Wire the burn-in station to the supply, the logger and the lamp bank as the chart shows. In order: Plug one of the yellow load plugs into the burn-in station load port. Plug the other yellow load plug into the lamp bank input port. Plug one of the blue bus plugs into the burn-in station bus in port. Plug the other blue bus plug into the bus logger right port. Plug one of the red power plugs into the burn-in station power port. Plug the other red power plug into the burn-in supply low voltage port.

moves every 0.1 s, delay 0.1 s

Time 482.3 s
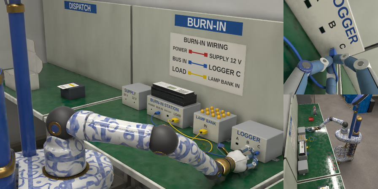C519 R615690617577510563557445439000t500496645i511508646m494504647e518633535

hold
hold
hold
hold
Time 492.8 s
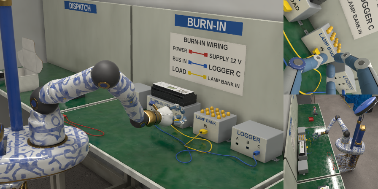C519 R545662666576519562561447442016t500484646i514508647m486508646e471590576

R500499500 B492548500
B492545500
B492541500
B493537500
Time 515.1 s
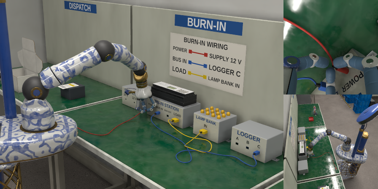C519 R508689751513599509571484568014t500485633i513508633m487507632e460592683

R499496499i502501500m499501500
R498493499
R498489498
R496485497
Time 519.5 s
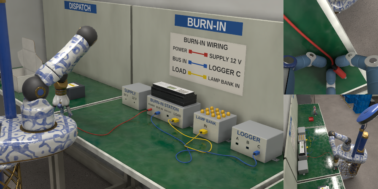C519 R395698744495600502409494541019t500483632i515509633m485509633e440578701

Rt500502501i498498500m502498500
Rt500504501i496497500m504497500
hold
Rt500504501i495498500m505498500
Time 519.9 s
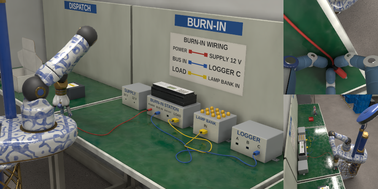C519 R395698744495600502409495541013t500486632i513507633m487507633e440578701

Rt500504501i495498500m500501500
Ri495498500m499501500
Rt500504501i499500500
Rt500504500i501500500
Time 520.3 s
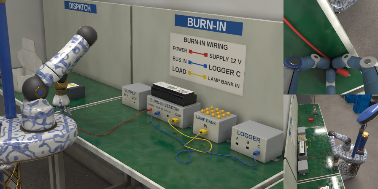C519 R395698744495600502409494541007t500490632i509506633m488507633e440578701

Rt500505500
Rt500505500
Rt500505500
Rt500505500
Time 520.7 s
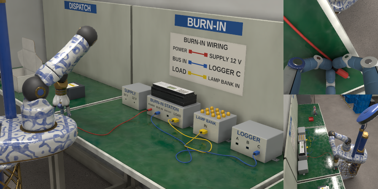C519 R395698744495600502409494541005t500495633i510507633m487507633e440578701

Rt500502499i497497498m503498498
Rt500505495i492493494m509495494
R499501500t500509492i487490489m514492490
Rt500510492i485490488m513493490
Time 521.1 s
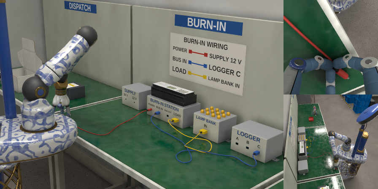C519 R395698744495600502409494541001t500496632i509507633m491505631e440578701

Rm511494492
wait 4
Ri486490488
hold
hold
R500495500
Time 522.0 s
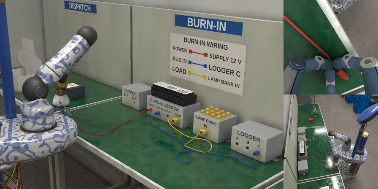C519 R395698744495600502409494541001t500496632i509507633m491504630e440578701

R500489500
R500482500t500507494i490492492m508496495
R500477499t500505497i493494495m504498498
R500474499
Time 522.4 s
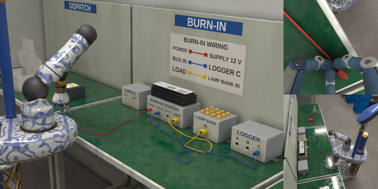C519 R395695744495600503409494541001t500496632i509507633m491504630e440576698

R500476500t500506496i492494494m505498497
R500485500t500507495i490493493m507497496
Rt500506496i492493494m505498497
Ri492494494
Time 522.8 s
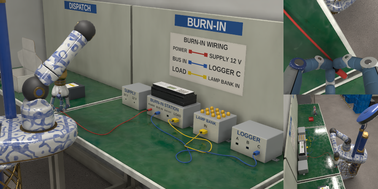C519 R395685744495600503409494541001t500496633i509507633m491504631e439571693

hold
hold
hold
R509492503500510499500
R519484507500521498500
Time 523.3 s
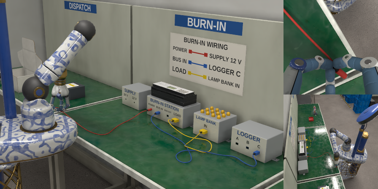C519 R395685744495600503409494541001t500496633i509507633m491504631e439571693

R528480510500527498500e498489484
R534480512500528498500m506498496e500491484
R540481514501529499500t500507494i490492492m507497495e500492485
R544482516502529498500t500506496i492494494m505498497e501493488
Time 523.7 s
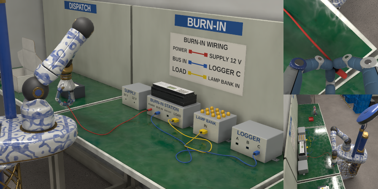C519 R406677748498600503428496570001t500496633i509507633m491504631e438566687

R548486517502528498500e503498493
R552490519502528499500t500507495i491493493m506497496
R555495520502528499500t500506495m506498496
R556500521502528499500t500507494i490492492m507497495
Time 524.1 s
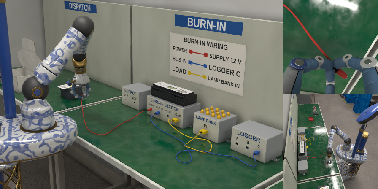C519 R426671755502600505463496593001t500497633i509507633m491504631e439565683

R555507521503528499500t500508494i489491491m509496494
R555513521503528498500t500509493i487491490m510495493e512520513
R553518521503528498500t500510492i486490489m511495492e513523516
R550522521504528499500t500511491i485489487m512494490e512525518
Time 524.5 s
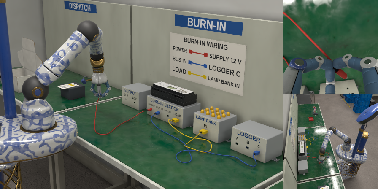C519 R450674763505600507504493600000t500497633i509507633m491504631e444572687

R545524519504527499500e510525518
R539525517504525499500e508526518
R532523515504519499500e507524515
R524520513503511499500e506521512
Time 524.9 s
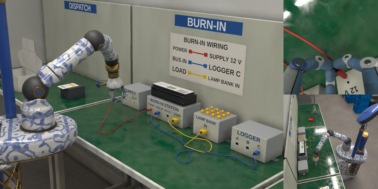C519 R470684770509599508542489590000t500497633i509507633m491504631e449583694

R518515511502505499500e505518510
R513511508e503514508
R507506504500500499500t500510492i487490489m511495492e501508504
R502502502t500507495i491493493m506497496
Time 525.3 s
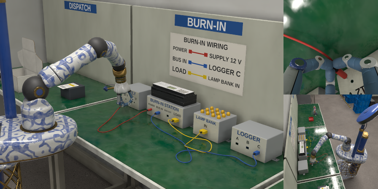C519 R479690775510599509551487585000t500497633i509507633m491504631e452592699

Rt500506496i492494494m505498497
hold
Ri492493494
hold
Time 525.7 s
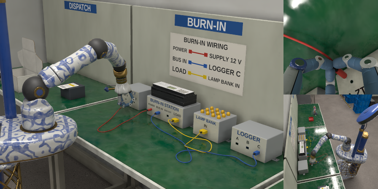C519 R480691775511599509551487585001t500497633i509507634m491504632e452592699

R501499501
R504498504501501499500
R505498506
R505498506
R504499504
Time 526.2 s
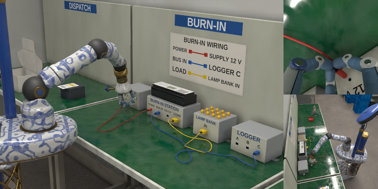C519 R481691777512599509552486584001t500497633i509507634m491504632e451593700

hold
hold
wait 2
R501500500
R502501500
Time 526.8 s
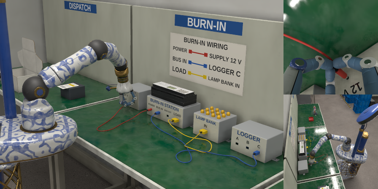C519 R482690778512599509552486584001t500497633i509507634m491504632e451594701

R502501501
R502501501
hold
R501500501
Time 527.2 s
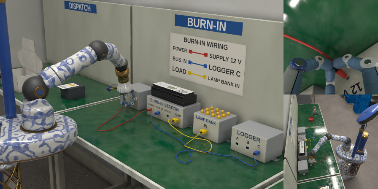C519 R483691778512599509552486584001t500497633i509507634m491504632e452595701

R501499501
R501499501
R501499500501502499500
R501499500501505499500
